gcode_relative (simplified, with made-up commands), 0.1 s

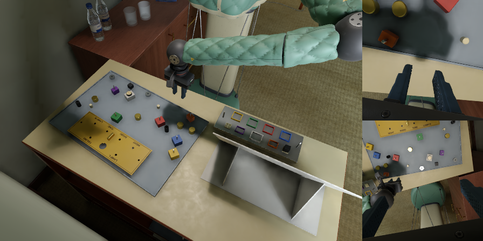R 736 -80 1364, 0 0 -100, 0 -100 0, 110. L 629 110 929, 1 1 -100, -6 -100 -1, 33. Camera 1184 457 1660, -49 -30 -82, -53 85 1

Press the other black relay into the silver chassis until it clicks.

T1 G91 G1 X0.3 Y-0.5 Z-0.2
T2 G91 G1 X1.6 Y-23.3 Z0.6 A0.2 B0.1 C-0.5 S32.7
